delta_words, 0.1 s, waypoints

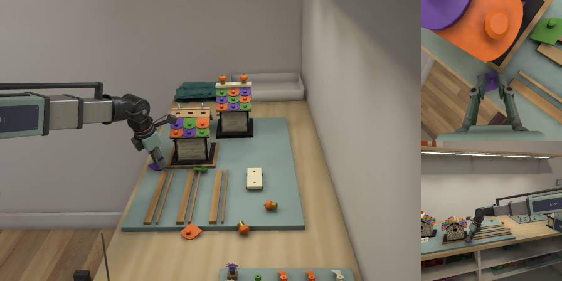R -199 687 1611, 21 91 36, 53 20 -82, 24. Base. Camera 730, -2 36 93, 100 5 0

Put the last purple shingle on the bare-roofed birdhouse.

R right 0 tipaway 0 close 24 B500500500
